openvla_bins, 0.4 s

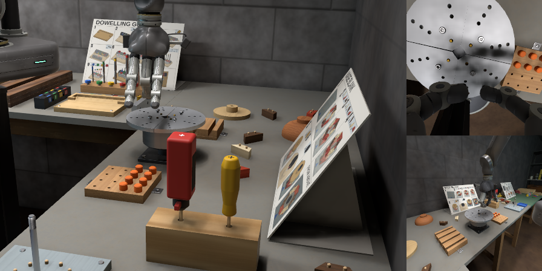R -137 -101 1211, -3 95 30, -4 30 -95, 15, tips 0 -20 158, 30 123 159, 0 18 160, -30 121 160. Camera 478, 3 -94 -33

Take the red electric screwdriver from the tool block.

128 128 128 128 128 128 176 128 87 145 128 109 142 128 171 144 128 111 140
